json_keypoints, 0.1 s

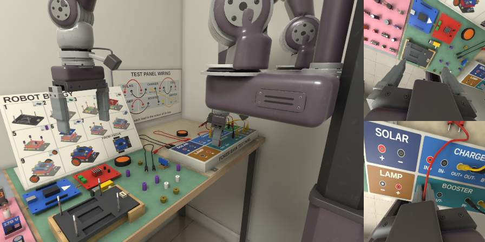R 277 -77 58, 10 5 -99, 45 -89 0, 11. L 309 401 233, 1 0 -100, 30 -95 0, 94. Base. Camera -158 550 358, 68 -68 -27, -70 -71 1
{"right": {"points": [265.2, -83.2, 177.1, 270.5, -63.2, 57.9, 284.3, -90.5, 57.9]}, "left": {"points": [308.9, 400.8, 353.1, 326.6, 346.7, 233.1, 292.3, 455.4, 233.1]}, "base": [0.0, 0.0, 0.000]}

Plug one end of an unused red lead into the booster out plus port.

{"right": {"points": [265.5, -82.6, 178.5, 272.9, -66.7, 59.3, 282.7, -85.9, 59.3]}, "left": {"points": [308.3, 401.1, 353.0, 326.1, 347.0, 233.0, 291.8, 455.7, 233.0]}}
